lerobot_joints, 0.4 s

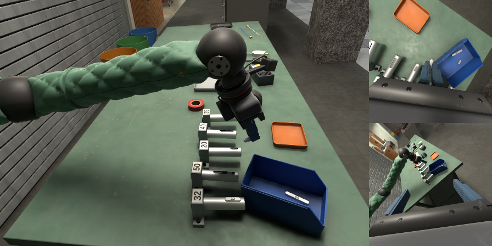R joints -10 48 47 144 -94 79 26, 493 -448 347, 75 45 -48, 26 -88 -40, 110. L joints 67 10 -66 80 -125 84 24, 900 -161 121, 29 -22 -93, -60 -80 0, 7. Torso joints 659. Camera 512 -353 454, 56 60 -57, 68 -73 -9
{"right_j1.pos": -10.3, "right_j2.pos": 47.7, "right_j3.pos": 46.9, "right_j4.pos": 144.2, "right_j5.pos": -94.2, "right_j6.pos": 79.4, "right_j7.pos": 26.4, "right_grip.pos": 100, "left_j1.pos": 67.5, "left_j2.pos": 10.0, "left_j3.pos": -66.1, "left_j4.pos": 80.0, "left_j5.pos": -125.1, "left_j6.pos": 84.5, "left_j7.pos": 24.4, "left_grip.pos": 6, "t1.pos": 659.3}

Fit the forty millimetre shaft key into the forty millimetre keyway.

{"right_j1.pos": -10.3, "right_j2.pos": 47.6, "right_j3.pos": 47.0, "right_j4.pos": 144.1, "right_j5.pos": -94.1, "right_j6.pos": 79.5, "right_j7.pos": 26.3, "right_grip.pos": 100, "left_j1.pos": 67.0, "left_j2.pos": 14.5, "left_j3.pos": -64.7, "left_j4.pos": 78.3, "left_j5.pos": -118.1, "left_j6.pos": 78.3, "left_j7.pos": 3.7, "left_grip.pos": 0, "t1.pos": 659.3}
